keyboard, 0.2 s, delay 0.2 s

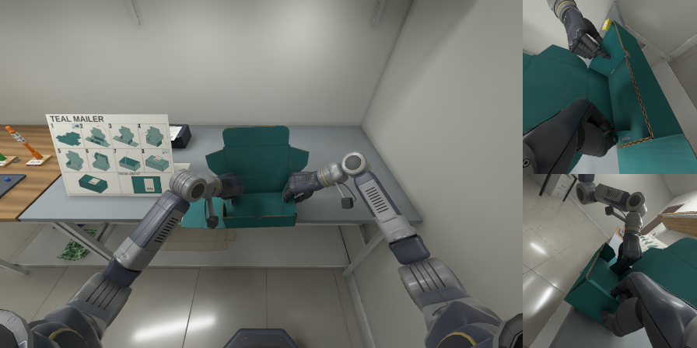R 103 540 409, -22 96 14, -97 -23 1, 4, tips 15 34 123, 17 62 125, 6 44 65, -10 42 58, -22 41 53. L -106 551 438, -17 90 41, -91 1 -41, 0, tips 15 -39 124, 17 -50 125, 6 -45 63, -10 -43 56, -22 -41 51. Base. Camera 1396, 0 71 71, 100 0 0

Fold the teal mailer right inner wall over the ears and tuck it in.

R> x4 thumb 1 2 -1 index 0 -2 -1 middle 0 0 -1 ring 0 0 -1
